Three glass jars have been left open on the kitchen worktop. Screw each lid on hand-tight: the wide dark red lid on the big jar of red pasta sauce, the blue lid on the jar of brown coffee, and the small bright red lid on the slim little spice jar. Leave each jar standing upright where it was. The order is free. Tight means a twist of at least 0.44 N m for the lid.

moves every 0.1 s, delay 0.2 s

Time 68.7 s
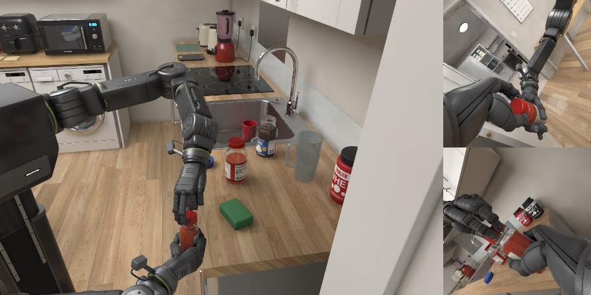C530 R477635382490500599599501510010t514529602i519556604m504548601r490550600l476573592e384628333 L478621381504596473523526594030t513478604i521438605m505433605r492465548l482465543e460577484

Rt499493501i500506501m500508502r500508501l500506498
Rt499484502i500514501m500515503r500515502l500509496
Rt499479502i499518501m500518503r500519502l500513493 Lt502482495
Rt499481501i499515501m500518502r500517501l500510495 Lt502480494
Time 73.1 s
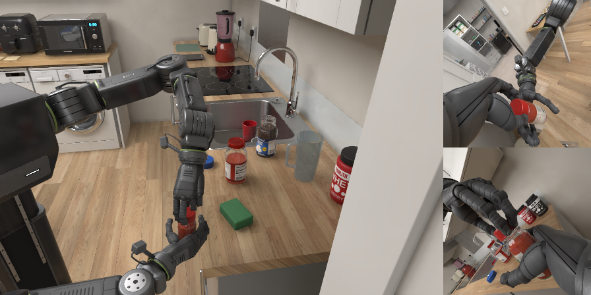C530 R475636392490500599599500510061t513502604i518577605m504576605r489577602l476579590e383631334 L476622385500600500514500599030t513478604i520438606m505434605r492464547l482465543e461569478

Rt504534490i501484498m500485496r500485497l499485503
Rt505532485i500485497m501485495r501485496l500485501
Rt504531482i500485495m501486494r502486495l501485500
Rt502529480i499486495m501487493r502487494l502486499
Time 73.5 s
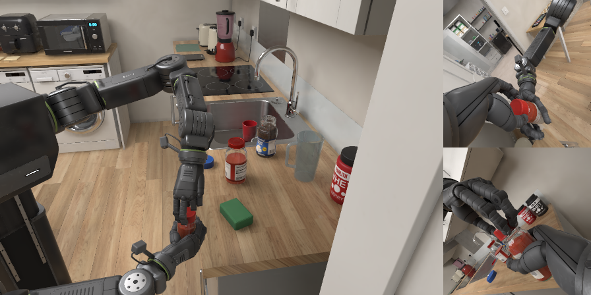C530 R475635392490500599599500510016t516530603i519559605m503560603r488559601l473566594e383631334 L477622385500600500514500599030t513478604i520438606m505434605r492464547l482465543e461569478

Rm500488492r502488493l503486498
Rt500520489i500494499m500489492r501488492l504488498
Rm500490491r501489491
Rm500490490r501490491l502495499
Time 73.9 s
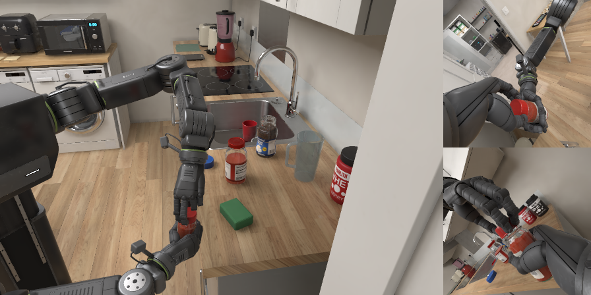C530 R475636392490501599599499510000t519537598i519551602m504542595r491541594l474554594e383631334 L477622385500600500514500599030t512478604i520438606m505433605r492464547l482465543e461569478

Rm500491490r501491490
Rm501492490r502491490
Rt500517492i500497499m501492489r503492490l501498500
Rm502492489r504492490 Lt502482495i499510498m500509498
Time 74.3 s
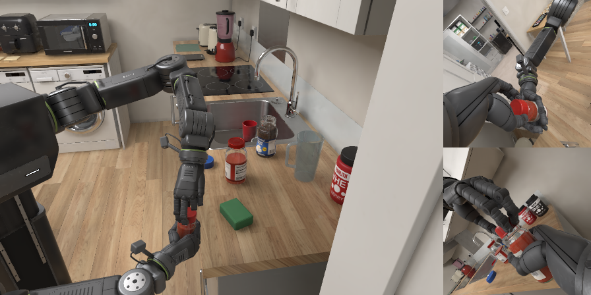C530 R475636392490500600600499510000t520535600i520551602m504533587r491532587l475549593e383631334 L477622385500600499514501599030t513478604i520438605m505434605r492464547l482465543e461569479

Rm501493489r503493490l501497500 Lt500494499i500503500m500503500
Rt500518492m501493489l502496499 Lt499500500i500499500m500499500
Lt500501500i500499500m501498500
Lt500501500i500498500m501498500
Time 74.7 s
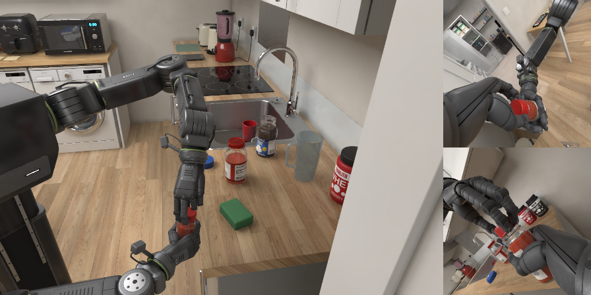C530 R475636392490500600600499510000t520535599i520551602m505529583r493528582l475548593e383631334 L477622385500600499514501599032t514480604i520438606m504434605r492464547l482465543e461569479

Lt500502500i500497500m500498500
Rr502496493l501498499 Lt500507500i500494500m500495500r500501501l500500501
Rr503496492l501497499 Lt500510500i500494500m500494500r500502503l500501503
Rl501497499 Lm500497500r500501505l500501502
